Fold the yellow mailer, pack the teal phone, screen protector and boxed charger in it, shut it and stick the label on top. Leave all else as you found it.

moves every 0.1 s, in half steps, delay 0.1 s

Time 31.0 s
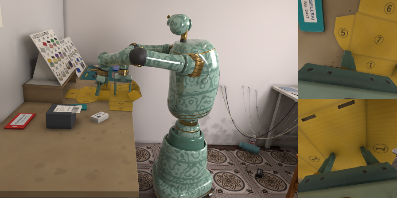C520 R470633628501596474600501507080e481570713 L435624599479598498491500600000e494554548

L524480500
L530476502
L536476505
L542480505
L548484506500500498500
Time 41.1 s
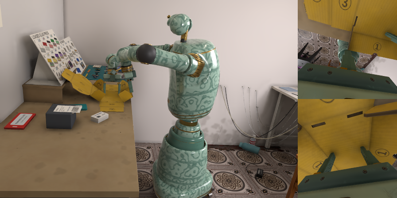C520 R453632626503596471599501514080e480570708 L486615600524597504486500599000e503547533

L452494492
L452498492
L454506492
L456512493
L460516493
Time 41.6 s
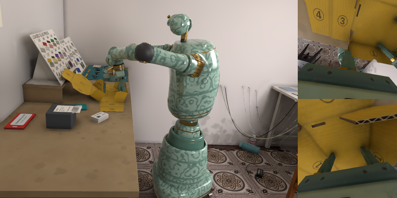C520 R453632626503596471599501514080e480570708 L474614598524597504486500599000e501547537

L468518494
L480514496
L490504497498500504500
L478476496497500514500
L454452494496500524500
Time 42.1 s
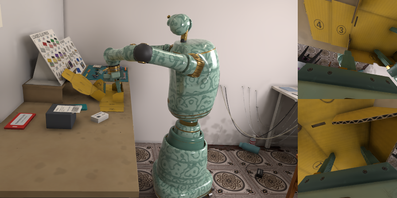C520 R453632626503596471599501514080e480570708 L468615597522598503486500599000e499548539

L429462491496500528500
L409488485496500528500
L399500480496500528500
L399502480496500528500
L401504482496500528500
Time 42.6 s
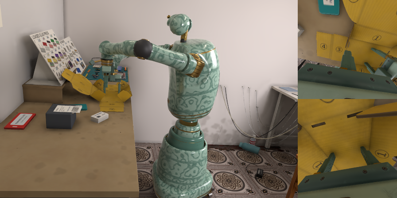C520 R453632626503596471599501514080e480570708 L446609594496600499486500599000e499544542

L409508483496500526500
L433524487497500518500
L462540493499500510500
L488534497500500506500
L510518501
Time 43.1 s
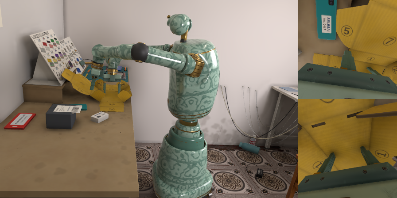C520 R453632626503596471599501514080e480570708 L429614591480598497486500599000e495549547

L528502504500500504500
L538494507500500506500
L544494507500500506500
L544500507499500508500
L542506505499500510500
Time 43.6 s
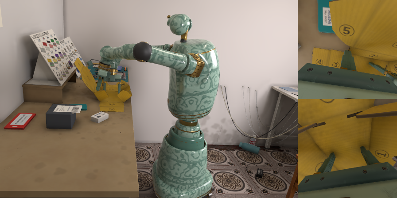C520 R453632626503596471599501514080e480570708 L438614592474597496486500599000e498547541

L540510505497500508500
L534514507497500508500
L528518506500500506500
L516522501500500502500
L502522498
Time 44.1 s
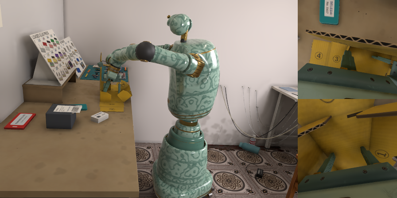C520 R453632626503596471599501514080e480570708 L448616594466594495486500599000e502545536

hold
L498520498
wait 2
R502482504502498498492 L498524498
R507440511506498498500 L498526498
R517414519510500503500
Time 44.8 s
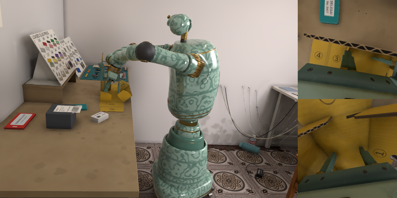C520 R454629627504596472599500515072e480569708 L448616594465594495486500599000e502545536

R534422533514500505500
R552444548517500507500
R563464563521502508500
R548480578523502508500
R526492584523500508500
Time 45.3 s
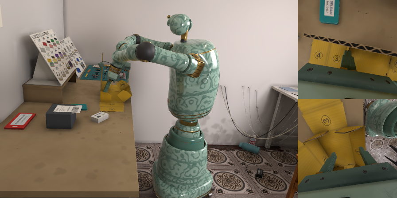C520 R467612639497599487599505514072e482553716 L448616594465594495486500599000e502545536

R503512568518500505500
R484528547512500503500
R474524522
R470510502
R466502495502500498500
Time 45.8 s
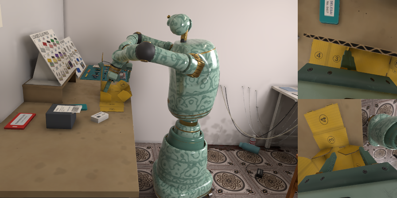C520 R465616652493600498599507514072e486550723 L448616594465594495486500599000e502545536

R464498493502500496500
R462500493500500496500
R462504495500500496500
R462510495500500496500
R462514493500500496500
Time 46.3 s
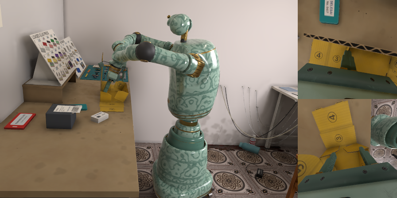C520 R456615651497600499599503514072e484550719 L448616594465594495486500599000e502545536

R466516493500500496500
R472518496
R482520497500500500500
R490522497
R496522498
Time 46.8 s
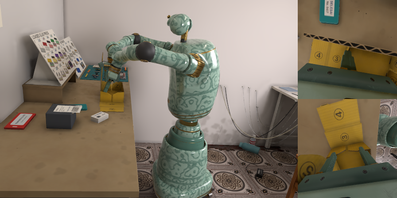C520 R450617650500600499599500514071e482552714 L448616594465593495486500599000e502545536

hold
hold
L496514498
L500500494500500494500
L516480473501500486500
L534464450504500476500
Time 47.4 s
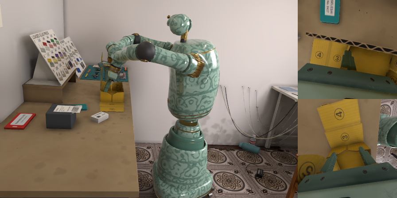C520 R450617650500600499599500514071e482552714 L449615593468595495486500599000e502545536

L545476431506500472500
L546500417504500472500
L547514411504500472500
L543520413504500472500
L530540420502500478500
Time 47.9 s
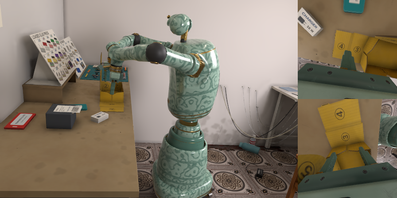C520 R449617650499600499599501514071e482552714 L462613572491600499486499599000e513544522

L515560431501500486500
L504566446
L497562464
L495552482
L497540492
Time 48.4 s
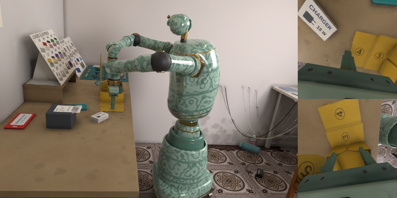C520 R449617650499600499599501514071e482552714 L464628557500600500486500599000e519551514

L498528498
L498518500
hold
L498504500
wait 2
R498502500500500500500
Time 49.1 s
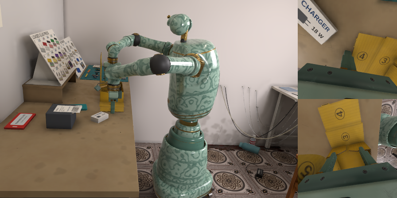C520 R449617650499600499599501514071e482552714 L464633557500600500486500599000e518555514

hold
hold
hold
R500500500
hold
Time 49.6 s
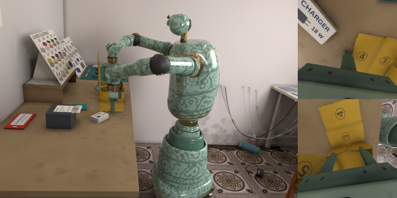C520 R449617650498600499599502514072e482551714 L464633557500600500486500599000e518555514

hold
R500504500
hold
R500500500
hold
hold
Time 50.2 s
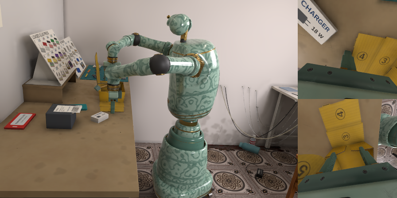C520 R449616650499600499599502514072e482551714 L464633557500600500486500599000e518554514

hold
R502516500500500498503 L497502510
R504528500 L495500516
R506532502502500496500 L495496512
L495492508502502500500
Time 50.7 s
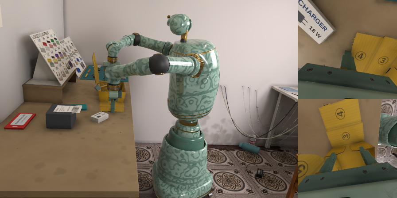C520 R449616650498600499599502514073e482551714 L464633558500600500485500599000e517554515

L495484508512502501500
L495476510524500504500
L495474514534500507500
L495476514538500505500
L495480516538500505500
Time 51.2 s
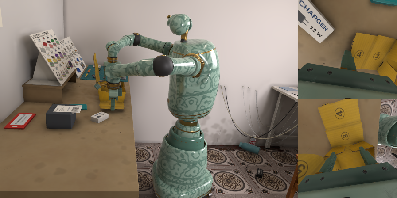C520 R449616649499600499599501514073e482551714 L464629559498599515486485598000e522556511

L494486520538500507500
L494490522534500507500
L494494528528500504500
L493488536518502501500
L493482540510502501500
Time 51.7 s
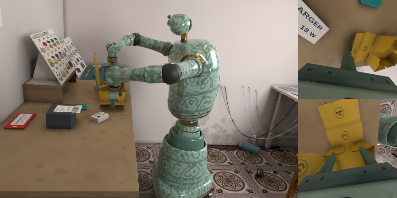C520 R450616649499600500599501514073e482551714 L463624562493589544487455588000e530561506

L493482540506500500500
L493486540506500500500
L493484542506502500500
L493482540506502500500
L493478538506500500500
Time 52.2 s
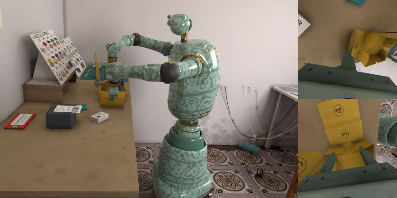C520 R450616649500600499599501514073e482551714 L462618570492586550488449585000e528561507

L493474534508500501500
L494484522
hold
L498500502
hold
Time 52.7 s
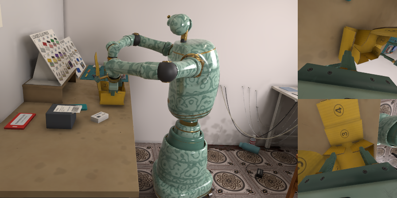C520 R450616649500600499599501514073e482551714 L461613577492584554488446583000e526560508

hold
L498502502500500500540
L498502502500500500540
L498502502500500500540
L496500502500500500516
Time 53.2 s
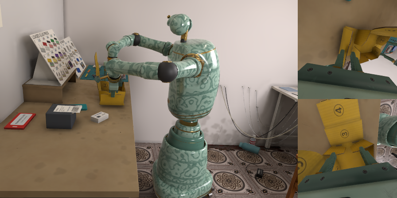C520 R450616649500600499599501514073e482551714 L461613577492584554488446583036e526560508

hold
hold
L496502506
L490500525501492510500
L484496547504486522500e506496496
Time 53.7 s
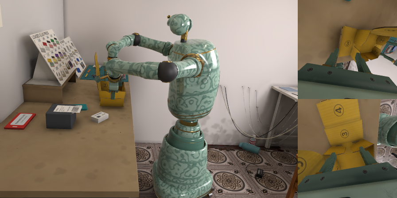C520 R450616649500600499599501514073e482551714 L461613577492584554488446583052e526560508

L484504557504484524500e500498500
L479514559502484524500
L478520556494486522500
L480522557487486519500
L480522551481486519500
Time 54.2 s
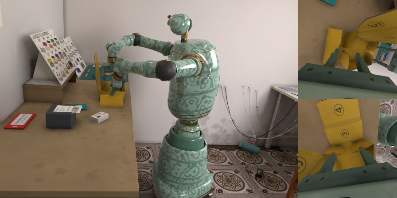C520 R450616649500600499599500514073e482551714 L457613591467580550489444582050e523559510

L481520543475488516500
L482522527469492514500
L481526513465494513500
L482528503465494513500
L484528499465494513500
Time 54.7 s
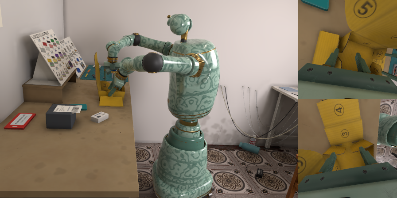C520 R450616649500600499599500514073e482551714 L453619600451583525487465593052e509554523

L486526495463496511500
L487524491465498507500
L491522483470498504500
L496520478476498502500
L498518478
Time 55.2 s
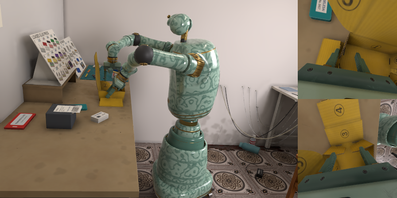C520 R450616650500600499599500514073e482551714 L450624600442581497487494599048e500549538

hold
L500514480496496496500
L496504494
hold
hold
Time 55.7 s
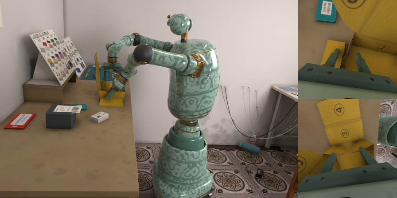C520 R450616649500600499599501514073e482551713 L450626596441581492486500599052e499549539

hold
L496502504
L496504506
hold
hold
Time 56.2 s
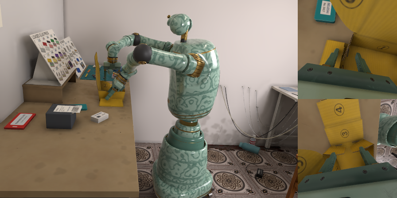C520 R450616649500600499599500514073e482551714 L449626597442581491486500599052e499549540

hold
R501522508 L498502496500500500460
R499514508 L499502490500500500460
R500514506 L499502492502500500460
L500502498502500500488
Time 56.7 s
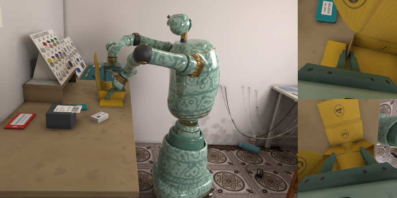C520 R450616650500600499599500514075e482551714 L449626596442581491486500599010e499549539

L498502498
hold
hold
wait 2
L498510494498498500507
L498518494
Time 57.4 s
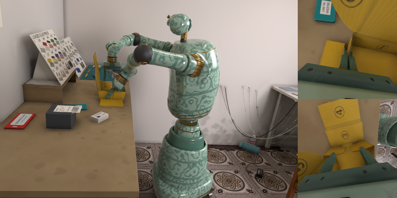C520 R449616650500600500599500514074e482551714 L450626596441581493487499599002e500549538

L498524494
L498528494
L497526492
R502514500 L497526492
L497526492
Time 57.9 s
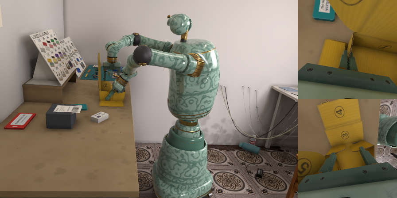C520 R449616650500600500599500514074e482551713 L450629596441581493488500599003e499550539

L499524492
hold
hold
L500524494
L500526494
hold
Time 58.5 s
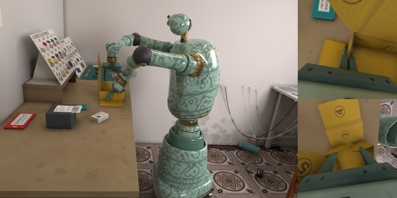C520 R449616650500600500599500514073e482551713 L449630596442581493487500599003e499551539

hold
hold
L502526494
L504528494
L504530494
hold
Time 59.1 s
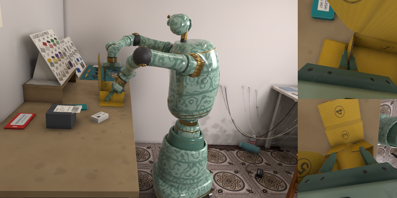C520 R449617650500600500599500514074e482551713 L449630596443582493487499599003e499551539

L504528494
hold
hold
L504530494
L504534494
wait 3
R502508500500500500504 L504512494498498504512
L504492494
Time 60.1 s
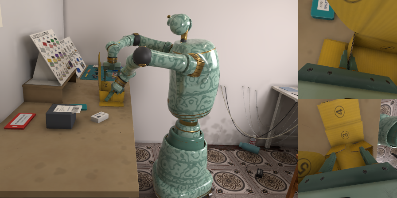C520 R449617650500600500599500514074e482551713 L449630596443582493487499599003e499551539

L500488496
L498494496
hold
hold
L500502496500498500486
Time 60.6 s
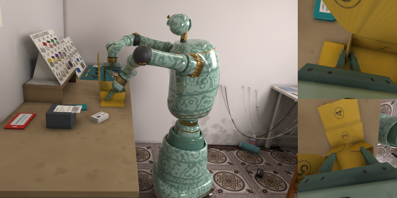C520 R449617650500600499599501514078e482551714 L449628596442581492487500599014e499550539

hold
hold
hold
hold
L500502500500500500507
hold
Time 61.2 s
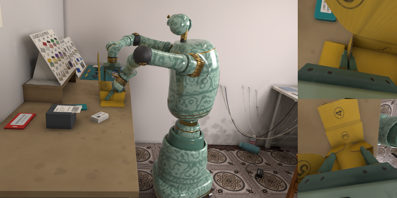C520 R449617650500600500599501514078e482551714 L449628595442581492486500599002e499550539

L500508500
L500514500
L500520500
L498522500
L498518500
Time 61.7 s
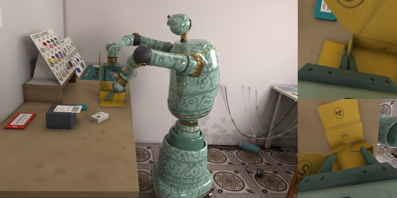C520 R450617650500600500599500514078e482551714 L450630596441580492486500599003e499551539

hold
hold
hold
L498518500
L498520500
hold
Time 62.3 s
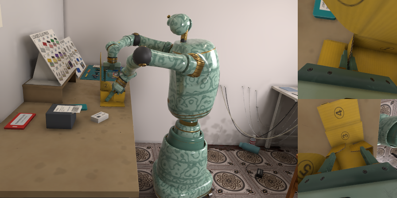C520 R449617650500600499599500514077e482551714 L450630596442581492486500599003e499551539

hold
hold
L498524500500500502500
L498526500
hold
hold
hold
L498530500
L498532500
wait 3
R500506502502498500504 L498510498500500502512
L498492498
R502508502500500500500 L496490494
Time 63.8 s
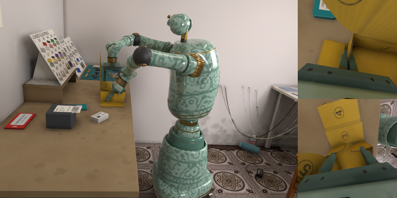C520 R450617650500600500599500514080e482551714 L450630596443582493487500599012e499551539

hold
hold
R502508500
hold
hold
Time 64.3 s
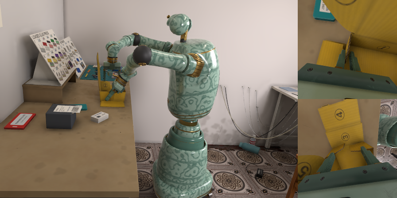C520 R449616650500600500599500514081e482551714 L449629596442581492486500599014e499550539

L500500498498500500486
hold
hold
L500500500
hold
